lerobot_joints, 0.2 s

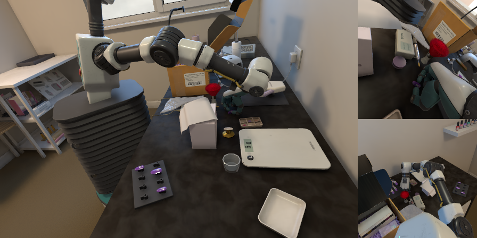R joints -44 118 51 -10 88 39, 440 -534 745, -7 -4 -100, -9 100 -3, 7, tips 18 30 106, 18 60 107, 7 44 65, -10 42 58, -21 41 53. Torso joints 137. Base. Camera -16 -1055 1195, 32 77 -55, 87 -47 -16
{"j1.pos": -43.7, "j2.pos": 118.2, "j3.pos": 51.1, "j4.pos": -10.2, "j5.pos": 87.5, "j6.pos": 39.4, "grip.pos": 7, "thumb_x.pos": 17.9, "thumb_y.pos": 30.1, "thumb_z.pos": 106.5, "index_x.pos": 18.4, "index_y.pos": 59.5, "index_z.pos": 107.1, "middle_x.pos": 6.9, "middle_y.pos": 44.1, "middle_z.pos": 64.9, "ring_x.pos": -9.8, "ring_y.pos": 42.3, "ring_z.pos": 58.0, "little_x.pos": -21.2, "little_y.pos": 41.3, "little_z.pos": 52.8, "t1.pos": 137.0, "forward.pos": 0.0, "left.pos": 0.0, "turn_left.pos": 0.0}

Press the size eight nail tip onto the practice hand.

{"j1.pos": -43.7, "j2.pos": 118.1, "j3.pos": 51.1, "j4.pos": -10.2, "j5.pos": 87.5, "j6.pos": 39.4, "grip.pos": 7, "thumb_x.pos": 17.9, "thumb_y.pos": 31.6, "thumb_z.pos": 106.5, "index_x.pos": 18.0, "index_y.pos": 60.7, "index_z.pos": 107.7, "middle_x.pos": 6.9, "middle_y.pos": 44.1, "middle_z.pos": 64.9, "ring_x.pos": -9.9, "ring_y.pos": 41.9, "ring_z.pos": 58.3, "little_x.pos": -21.3, "little_y.pos": 40.9, "little_z.pos": 53.1, "t1.pos": 136.9, "forward.pos": 0.1, "left.pos": 0.1, "turn_left.pos": 0.0}
